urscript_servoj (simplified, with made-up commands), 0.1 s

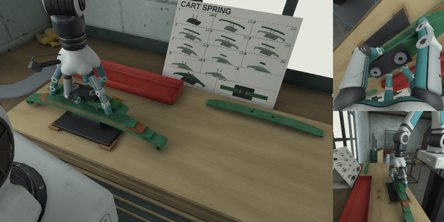R joints -33 22 126 1 32 25, 410 229 124, 0 0 -100, 99 14 0, 32, tips 0 -28 146, 91 -31 144, 11 19 145, -12 19 145, -93 -31 144. Torso joints 766. Base. Camera 62 -237 546, 65 38 -66, 52 -85 2
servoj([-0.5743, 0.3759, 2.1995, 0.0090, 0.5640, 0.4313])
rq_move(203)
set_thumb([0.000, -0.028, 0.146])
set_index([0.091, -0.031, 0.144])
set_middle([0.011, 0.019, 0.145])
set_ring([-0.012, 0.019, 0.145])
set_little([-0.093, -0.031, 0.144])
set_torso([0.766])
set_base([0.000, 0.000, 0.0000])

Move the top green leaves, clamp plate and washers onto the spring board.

servoj([-0.5705, 0.3067, 2.1932, 0.0108, 0.6456, 0.4268])
rq_move(227)
set_thumb([0.000, 0.001, 0.128])
set_index([0.089, -0.029, 0.145])
set_middle([0.008, -0.005, 0.133])
set_ring([-0.009, -0.005, 0.133])
set_little([-0.091, -0.029, 0.145])
set_base([0.000, 0.000, -0.0002])
